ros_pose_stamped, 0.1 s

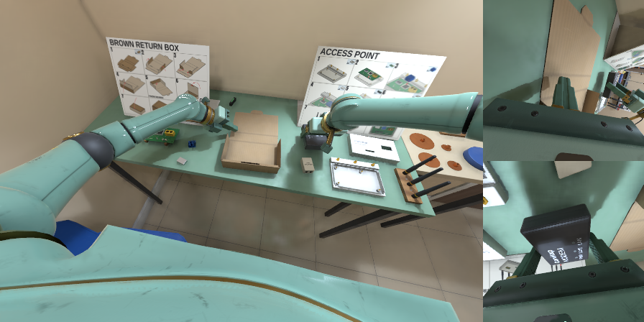R 611 -186 875, 42 5 -91, -12 99 -1, 84. L 606 136 856, 33 -66 -67, 1 -71 70, 0. Base. Camera 138 13 1351, 53 10 -84, 19 -98 0
right_pose: {position: {x: 0.6114, y: -0.1859, z: 0.8748}, orientation: {x: -0.062, y: 0.975, z: 0.010, w: 0.214}}
right_gripper: {position: 0.0837}
left_pose: {position: {x: 0.6058, y: 0.1356, z: 0.8559}, orientation: {x: 0.912, y: 0.066, z: 0.153, w: 0.375}}
left_gripper: {position: 0.0000}
base: {forward: 0.0000, left: 0.0000, turn_left: 0.000}

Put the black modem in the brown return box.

right_pose: {position: {x: 0.6075, y: -0.1738, z: 0.9142}, orientation: {x: -0.092, y: 0.973, z: 0.016, w: 0.213}}
right_gripper: {position: 0.0777}
left_pose: {position: {x: 0.6058, y: 0.1357, z: 0.8563}, orientation: {x: 0.912, y: 0.066, z: 0.153, w: 0.375}}
base: {forward: -0.0001, left: 0.0000, turn_left: 0.000}
